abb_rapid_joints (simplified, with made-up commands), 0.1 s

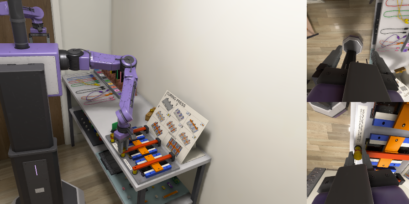R joints 98 96 -70 103 119 -75 150, -273 -450 50, 1 0 -100, 49 -87 0, 26. L joints 142 -13 38 67 12 -90 67, 515 -46 374, 0 0 -100, 0 -100 0, 94. Torso joints 829. Base. Camera -1299 -196 923, 82 -32 -48, -32 -94 9
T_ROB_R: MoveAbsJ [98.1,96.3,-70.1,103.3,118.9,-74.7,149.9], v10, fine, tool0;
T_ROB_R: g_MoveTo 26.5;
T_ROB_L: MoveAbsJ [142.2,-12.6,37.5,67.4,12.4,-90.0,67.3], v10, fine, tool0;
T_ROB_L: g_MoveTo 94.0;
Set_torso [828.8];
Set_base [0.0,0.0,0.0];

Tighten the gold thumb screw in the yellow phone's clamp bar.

T_ROB_R: MoveAbsJ [97.7,96.2,-69.8,103.4,118.9,-74.8,156.0], v20, fine, tool0;
T_ROB_R: g_MoveTo 0.2;
T_ROB_L: MoveAbsJ [142.1,-12.6,37.5,67.3,12.4,-90.0,67.3], v10, fine, tool0;
Set_base [-0.1,0.0,0.0];
